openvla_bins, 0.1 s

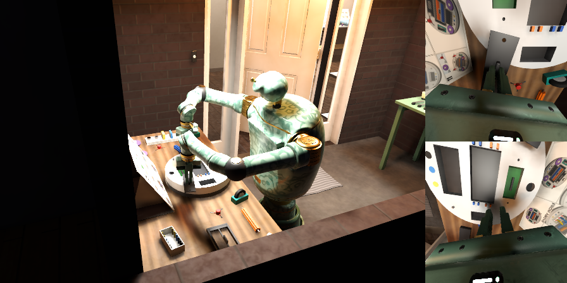R -132 27 1677, -3 87 49, -72 32 -61, 17. L -112 181 1521, -2 88 48, 99 -6 14, 7. Base. Camera 1022, 3 -87 -49

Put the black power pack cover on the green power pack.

128 128 128 128 128 128 42 129 128 128 128 128 129 0 128 128 128
